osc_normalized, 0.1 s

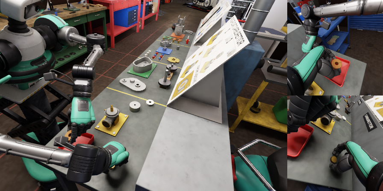R 638 -319 17, 0 -1 -100, 26 97 -1, 33, tips 15 23 124, 24 71 125, 7 71 125, -10 41 66, -21 39 60. L 481 -292 82, -29 -27 -92, -67 75 -1, 24, tips 15 -20 124, 15 -71 125, 6 -45 63, -10 -43 56, -22 -41 51. Camera 762 -558 537, -13 77 -62, 97 24 9

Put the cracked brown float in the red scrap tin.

[0.000, 0.000, 0.000, 0.000, 0.000, 0.000, 0.31, 0.000, 0.000, 0.000, 0.000, 0.000, 0.000, 0.000, 0.000, 0.000, 0.000, 0.000, 0.000, 0.000, 0.000, 0.000, 0.003, -0.004, -0.020, 0.013, -0.001, -0.021, 0.82, 0.000, 0.000, 0.000, 0.000, 0.000, 0.000, 0.000, 0.000, 0.000, 0.000, 0.000, 0.000, 0.000, 0.000, 0.000]
